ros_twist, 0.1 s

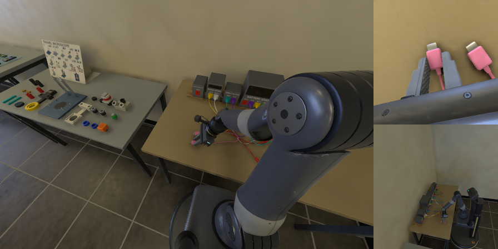R 340 233 18, -13 48 -87, 97 24 -1, 20. Base. Camera 12 177 593, 58 19 -79, 31 -95 0

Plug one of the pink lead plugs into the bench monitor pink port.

twist: {linear: {x: 0.010, y: 0.004, z: 0.059}, angular: {x: 0.00, y: 0.00, z: 0.00}}
gripper: {position: 0.000}
cmd_vel: {linear: {x: 0.000, y: 0.000}, angular: {z: 0.00}}
